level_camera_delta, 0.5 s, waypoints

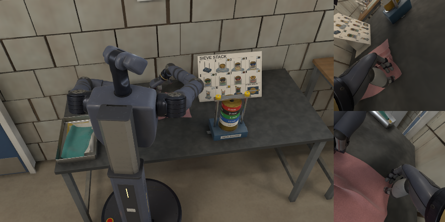R -116 1303 1528, -3 100 0, -99 -3 -14, 15, tips 15 32 125, 24 61 126, 7 62 126, -10 40 66, -21 39 59. L -91 1304 1339, 2 100 0, -99 2 -15, 14, tips 15 -32 124, 24 -62 125, 6 -62 125, -10 -40 66, -22 -39 59. Base. Camera 1324, -2 69 72, 100 3 0

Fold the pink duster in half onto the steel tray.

R498509500500500500502t500499500i500502500m500501500r500500501l500500500 L497508500500500500503t500502500i500499500m500498500r500500500l500500500 B500500500
